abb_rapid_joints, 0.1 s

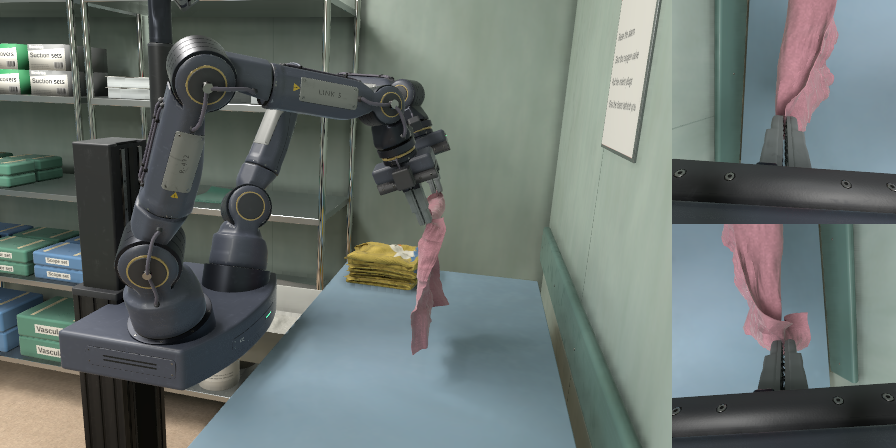R joints -24 25 12 86 -28 57 -47, 515 -4 1177, 38 20 -90, 92 -4 38, 2. L joints 34 14 48 88 -28 64 -74, 514 242 1192, 38 -13 -91, -92 -3 -38, 2. Torso joints 563. Base. Camera 615 -1033 1409, -25 94 -24, 96 26 3
T_ROB_R: MoveAbsJ [-23.8,25.4,11.9,85.6,-27.9,57.1,-47.1], vmax, fine, tool0;
T_ROB_R: g_MoveTo 1.5;
T_ROB_L: MoveAbsJ [33.8,13.7,47.6,88.1,-28.2,64.1,-74.1], vmax, fine, tool0;
T_ROB_L: g_MoveTo 2.2;
Set_torso [563.4];
Set_base [0.0,0.0,0.0];

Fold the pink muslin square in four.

T_ROB_R: MoveAbsJ [-22.5,30.0,10.8,80.0,-29.7,54.3,-48.6], vmax, fine, tool0;
T_ROB_R: g_MoveTo 1.6;
T_ROB_L: MoveAbsJ [29.2,20.4,45.6,82.5,-34.0,62.1,-71.1], vmax, fine, tool0;
T_ROB_L: g_MoveTo 5.3;
Set_base [0.1,-0.1,0.0];
